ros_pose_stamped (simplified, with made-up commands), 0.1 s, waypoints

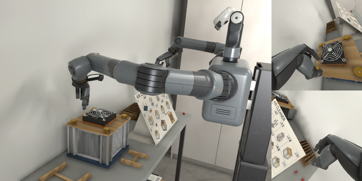R 473 -511 322, 0 0 -100, 92 39 1, 28, tips 17 25 123, 26 69 125, 6 69 124, -13 40 67. L 640 220 282, 0 0 -100, -47 88 0, 19, tips 17 -21 124, 26 -71 126, 6 -44 75, -13 -41 66. Base. Camera 61 1182 697, 32 -90 -29, -94 -35 6
right_pose: {position: {x: 0.4725, y: -0.5108, z: 0.3224}, orientation: {x: 0.550, y: 0.835, z: 0.003, w: 0.001}}
right_gripper: {position: 0.0276}
right_thumb: {thumb_x: 0.0172, thumb_y: 0.0248, thumb_z: 0.1233}
right_index: {index_x: 0.0255, index_y: 0.0691, index_z: 0.1247}
right_middle: {middle_x: 0.0056, middle_y: 0.0688, middle_z: 0.1242}
right_ring: {ring_x: -0.0131, ring_y: 0.0401, ring_z: 0.0671}
left_pose: {position: {x: 0.6396, y: 0.2197, z: 0.2824}, orientation: {x: 0.241, y: -0.970, z: -0.001, w: 0.000}}
left_gripper: {position: 0.0195}
left_thumb: {thumb_x: 0.0167, thumb_y: -0.0213, thumb_z: 0.1238}
left_index: {index_x: 0.0257, index_y: -0.0710, index_z: 0.1255}
left_middle: {middle_x: 0.0056, middle_y: -0.0436, middle_z: 0.0749}
left_ring: {ring_x: -0.0131, ring_y: -0.0406, ring_z: 0.0665}
base: {forward: 0.0000, left: 0.0000, turn_left: 0.000}

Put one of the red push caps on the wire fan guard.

right_pose: {position: {x: 0.4641, y: -0.5458, z: 0.2424}, orientation: {x: 0.536, y: 0.844, z: -0.001, w: 0.003}}
right_thumb: {thumb_x: 0.0172, thumb_y: 0.0247, thumb_z: 0.1233}
right_index: {index_x: 0.0256, index_y: 0.0676, index_z: 0.1245}
right_middle: {middle_x: 0.0056, middle_y: 0.0690, middle_z: 0.1242}
right_ring: {ring_x: -0.0130, ring_y: 0.0402, ring_z: 0.0670}
left_pose: {position: {x: 0.6393, y: 0.2193, z: 0.2825}, orientation: {x: 0.237, y: -0.971, z: 0.005, w: 0.002}}
left_gripper: {position: 0.0196}
left_thumb: {thumb_x: 0.0174, thumb_y: -0.0211, thumb_z: 0.1237}
left_index: {index_x: 0.0260, index_y: -0.0711, index_z: 0.1255}
left_middle: {middle_x: 0.0056, middle_y: -0.0436, middle_z: 0.0742}
left_ring: {ring_x: -0.0132, ring_y: -0.0406, ring_z: 0.0666}
